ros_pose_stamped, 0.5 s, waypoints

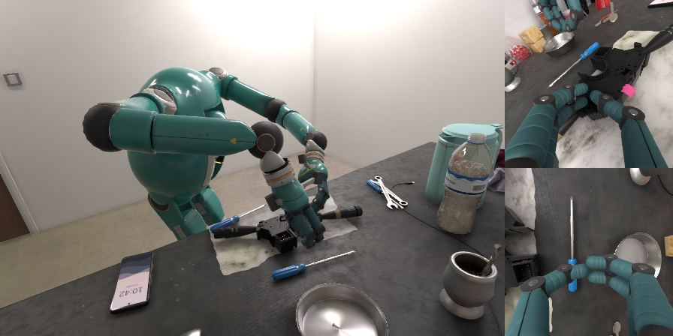R 535 -493 92, 37 -7 -93, 57 -77 28, 0, tips 0 -8 129, 12 5 129, -12 6 130. L 515 -305 52, 1 -88 -48, -91 19 -37, 3, tips 0 11 146, 12 -9 146, -12 -9 147. Camera 582 -973 493, -28 86 -42, 96 28 -8
right_pose: {position: {x: 0.5345, y: -0.4932, z: 0.0924}, orientation: {x: 0.925, y: 0.326, z: 0.167, w: 0.095}}
right_gripper: {position: 0.0000}
right_thumb: {thumb_x: 0.0000, thumb_y: -0.0081, thumb_z: 0.1292}
right_index: {index_x: 0.0115, index_y: 0.0048, index_z: 0.1291}
right_middle: {middle_x: -0.0115, middle_y: 0.0058, middle_z: 0.1304}
left_pose: {position: {x: 0.5154, y: -0.3048, z: 0.0525}, orientation: {x: 0.465, y: -0.723, z: 0.433, w: 0.271}}
left_gripper: {position: 0.0027}
left_thumb: {thumb_x: 0.0000, thumb_y: 0.0105, thumb_z: 0.1458}
left_index: {index_x: 0.0115, index_y: -0.0095, index_z: 0.1463}
left_middle: {middle_x: -0.0115, middle_y: -0.0091, middle_z: 0.1466}

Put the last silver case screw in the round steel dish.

right_pose: {position: {x: 0.5910, y: -0.5939, z: 0.0874}, orientation: {x: 0.962, y: 0.075, z: 0.214, w: 0.150}}
right_thumb: {thumb_x: 0.0000, thumb_y: -0.0060, thumb_z: 0.1279}
right_index: {index_x: 0.0115, index_y: 0.0046, index_z: 0.1291}
right_middle: {middle_x: -0.0115, middle_y: 0.0027, middle_z: 0.1288}
left_pose: {position: {x: 0.5152, y: -0.3046, z: 0.0455}, orientation: {x: 0.468, y: -0.724, z: 0.427, w: 0.272}}
left_gripper: {position: 0.0005}
left_index: {index_x: 0.0115, index_y: -0.0096, index_z: 0.1462}
left_middle: {middle_x: -0.0115, middle_y: -0.0046, middle_z: 0.1456}
